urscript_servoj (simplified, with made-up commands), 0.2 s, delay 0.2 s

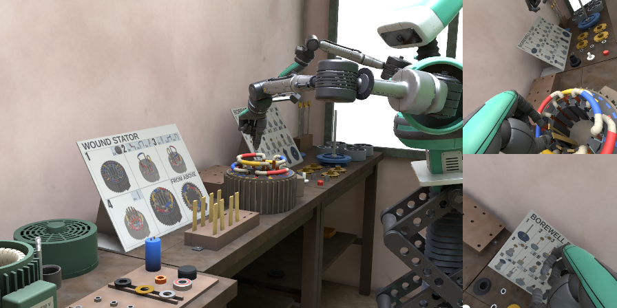R joints 143 83 -117 96 83 -80 27, 501 -473 1064, -12 3 -99, 96 -26 -12, 12, tips 18 28 107, 17 67 107, 7 43 74, -10 40 65, -22 39 59. L joints 109 38 -104 94 111 -38 -21, 549 -2 959, 8 -13 -99, -36 92 -15, 5, tips 15 -32 125, 15 -61 126, 6 -44 74, -10 -40 66, -21 -39 60. Torso joints 221. Base. Camera 260 1711 1250, 21 -96 -18, -98 -21 1
right: servoj([2.4996, 1.4402, -2.0386, 1.6688, 1.4545, -1.4005, 0.4760])
right: rq_move(223)
right: set_thumb([0.018, 0.028, 0.107])
right: set_index([0.017, 0.067, 0.107])
right: set_middle([0.007, 0.043, 0.074])
right: set_ring([-0.010, 0.040, 0.065])
right: set_little([-0.022, 0.039, 0.059])
left: servoj([1.9069, 0.6555, -1.8071, 1.6482, 1.9407, -0.6627, -0.3642])
left: rq_move(241)
left: set_thumb([0.015, -0.032, 0.125])
left: set_index([0.015, -0.061, 0.126])
left: set_middle([0.006, -0.044, 0.074])
left: set_ring([-0.010, -0.040, 0.066])
left: set_little([-0.021, -0.039, 0.060])
set_torso([0.221])
set_base([0.000, 0.000, 0.0000])

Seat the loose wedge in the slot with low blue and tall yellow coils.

right: servoj([2.5017, 1.4384, -2.0368, 1.6686, 1.4551, -1.4033, 0.4766])
right: set_thumb([0.017, 0.028, 0.107])
right: set_little([-0.021, 0.039, 0.059])
left: servoj([2.1061, 0.5811, -2.0387, 1.8241, 1.2490, -0.5414, 0.6913])
set_torso([0.220])
set_base([0.000, 0.000, 0.0001])
